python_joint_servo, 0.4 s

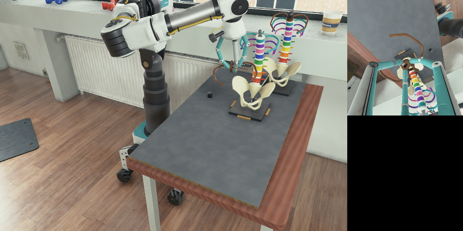R joints 97 61 -75 91 -74 98 93, 537 -251 1029, 0 30 -95, -50 83 26, 24, tips 0 -14 199, 18 10 199, -18 10 199. Torso joints 287. Base. Camera 824 -1169 1451, -43 71 -55, 87 50 -4
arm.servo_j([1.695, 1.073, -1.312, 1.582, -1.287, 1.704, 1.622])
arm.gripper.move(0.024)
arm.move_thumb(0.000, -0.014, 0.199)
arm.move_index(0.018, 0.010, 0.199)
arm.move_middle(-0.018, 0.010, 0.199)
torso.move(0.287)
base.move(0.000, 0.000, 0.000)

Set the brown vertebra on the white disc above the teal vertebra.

arm.servo_j([1.782, 0.915, -1.271, 1.479, -1.173, 1.709, 2.032])
arm.gripper.move(0.009)
arm.move_thumb(0.000, -0.005, 0.196)
arm.move_index(0.003, 0.003, 0.194)
arm.move_middle(-0.002, 0.003, 0.194)
